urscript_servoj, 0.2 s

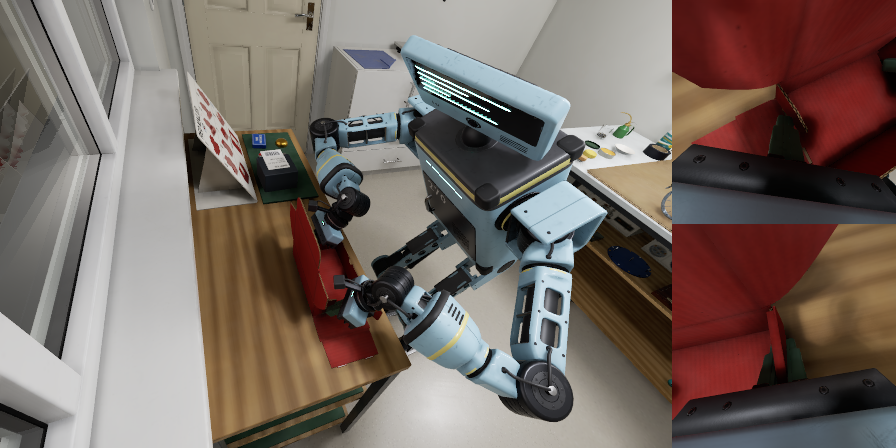R joints 107 23 -91 113 38 -90 93, 534 -53 19, 59 -2 -81, -4 -100 0, 9. L joints 91 50 -64 117 61 -70 21, 537 170 35, 39 -33 -86, -66 -75 0, 0. Torso joints 316. Base. Camera 775 488 734, -37 -61 -71, -92 37 16
servoj([1.8725, 0.4027, -1.5943, 1.9698, 0.6628, -1.5789, 1.6154]) # right
rq_move(234) # right
servoj([1.5870, 0.8788, -1.1235, 2.0433, 1.0722, -1.2191, 0.3644]) # left
rq_move(255) # left
set_torso([0.316])
set_base([0.000, 0.000, 0.0000])

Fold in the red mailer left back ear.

servoj([1.8615, 0.4067, -1.6253, 1.9743, 0.6066, -1.5736, 1.6263]) # right
rq_move(255) # right
servoj([1.5894, 0.8092, -1.1346, 2.0653, 0.9556, -1.3218, 0.5922]) # left
